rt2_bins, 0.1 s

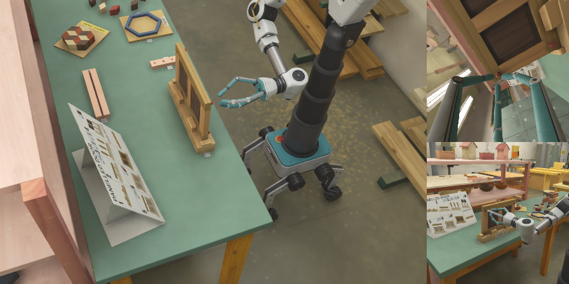R 533 116 239, 100 0 -1, 0 87 -50, 22, tips 0 -17 199, 15 8 199, -15 9 199. Base. Camera 1004 1026 1374, -26 -53 -80, -93 37 6

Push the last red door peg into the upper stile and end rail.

0 128 128 128 128 128 128 223 128 128 128 128 128 128 128 128 128 128 128 128
